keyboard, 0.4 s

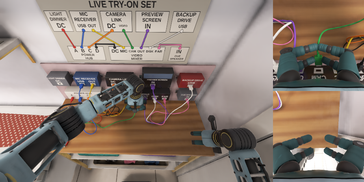R 316 585 208, 1 94 35, 100 0 -2, 26, tips 19 -21 110, 19 21 109, -19 21 109, -19 -21 109. L -7 601 387, -1 100 4, -100 -1 2, 0, tips 19 4 109, 19 -8 110, -19 -15 108, -19 15 108. Base. Head 0 49. Camera 670, 0 75 66, 100 0 0

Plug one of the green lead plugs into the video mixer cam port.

-
